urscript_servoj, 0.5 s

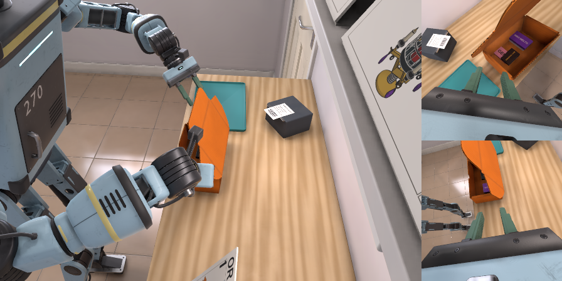R joints 81 48 -64 90 107 -73 -55, 519 -183 191, 4 65 -76, 100 -1 4, 36. L joints 54 59 -51 125 52 -56 -1, 475 199 139, 57 -43 -70, -77 -57 -28, 42. Torso joints 499. Base. Camera 613 -734 811, -7 74 -67, 99 10 0
servoj([1.4130, 0.8369, -1.1172, 1.5688, 1.8658, -1.2721, -0.9645]) # right
rq_move(172) # right
servoj([0.9385, 1.0299, -0.8958, 2.1746, 0.9109, -0.9692, -0.0093]) # left
rq_move(158) # left
set_torso([0.499])
set_base([0.000, 0.000, 0.0000])

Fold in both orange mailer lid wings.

servoj([1.2900, 0.9628, -1.1160, 1.8773, 1.5722, -0.9332, -0.9261]) # right
servoj([1.0539, 1.1399, -0.9384, 1.9145, 1.6145, -0.8041, -1.0821]) # left
rq_move(170) # left
set_torso([0.500])
set_base([0.000, 0.000, 0.0002])
